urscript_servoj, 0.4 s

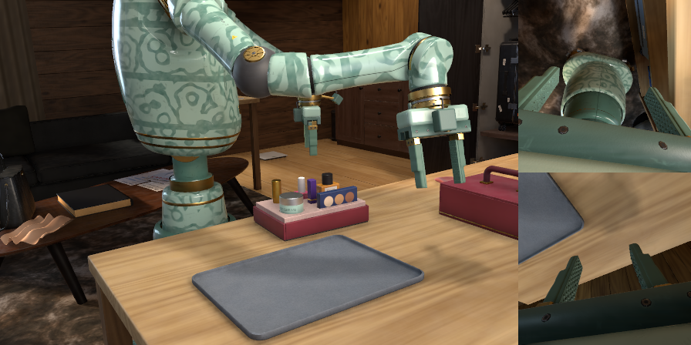R joints 40 48 -18 67 70 -110 -74, 497 -574 164, 6 -26 -96, 98 22 0, 62. L joints 58 18 -86 105 90 -112 121, 347 23 114, 0 0 -100, 0 -100 0, 110. Torso joints 371. Base. Camera 184 -1395 394, 1 97 -24, 100 -2 -5
servoj([0.6975, 0.8359, -0.3159, 1.1631, 1.2272, -1.9236, -1.2841]) # right
rq_move(112) # right
servoj([1.0093, 0.3077, -1.4935, 1.8248, 1.5697, -1.9506, 2.1191]) # left
rq_move(0) # left
set_torso([0.371])
set_base([0.000, 0.000, 0.0000])

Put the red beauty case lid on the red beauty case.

servoj([0.7005, 0.8325, -0.3180, 1.1579, 1.2227, -1.9203, -1.2858]) # right
servoj([1.0091, 0.3071, -1.4923, 1.8209, 1.5701, -1.9493, 2.1153]) # left
set_base([0.019, 0.012, 0.0471])
